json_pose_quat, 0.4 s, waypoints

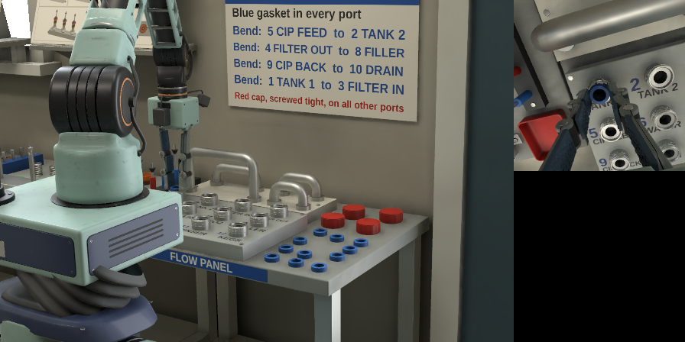R 512 246 72, 0 0 -100, 0 -100 0, 27. Base. Camera -889 -911 527, 81 54 -24, 55 -83 -2
{"arm": {"position": [0.512, 0.246, 0.072], "rotation": [0.000, 1.000, 0.001, -0.002], "gripper": 0.027}, "base": [0.000, 0.000, 0.000]}

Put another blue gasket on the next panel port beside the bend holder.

{"arm": {"rotation": [0.000, 1.000, -0.002, -0.002], "gripper": 0.042}}
